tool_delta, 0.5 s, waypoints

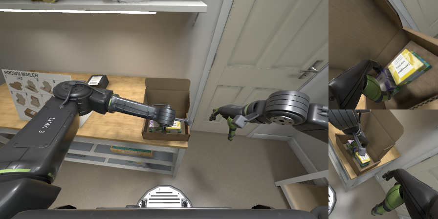R 236 390 250, 3 100 -7, -34 8 94, 91, tips 15 -6 124, 24 100 126, 6 99 125, -10 40 66, -21 40 59. L -26 512 357, -27 96 1, -5 0 -100, 57, tips 15 -11 124, 24 -82 125, 6 -83 126, -10 -43 56, -22 -42 51. Base. Head 0 48. Camera 1424, 0 74 67, 100 0 0

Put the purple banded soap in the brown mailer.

R500500500500500500499t500500500i500500500m500500500r500500500l500500500 L498501500500500500485t501479497i499511499m500510498r500501500l500500500 B500500500
